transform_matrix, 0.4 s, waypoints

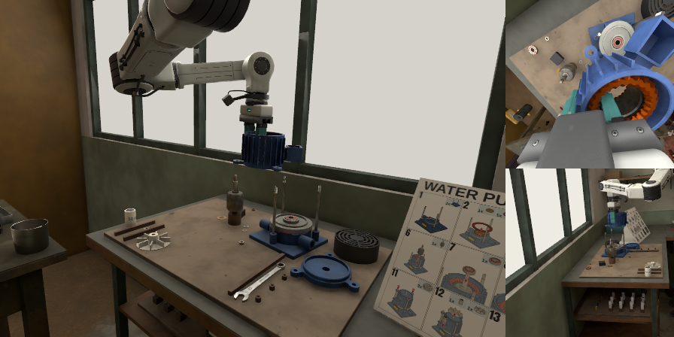R 594 223 275, 0 2 -100, 4 -100 -2, 39. Base. Camera 114 -444 378, 57 80 -20, 82 -58 4
matrix: 0.999 0.037 0.003 0.594 0.037 -0.999 0.024 0.223 0.004 -0.024 -1.000 0.275; gripper: 0.039
base: 0.000 0.000 0.000

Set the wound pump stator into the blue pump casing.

matrix: 0.891 0.454 0.004 0.621 0.454 -0.891 -0.001 0.173 0.003 0.002 -1.000 0.278; gripper: 0.000
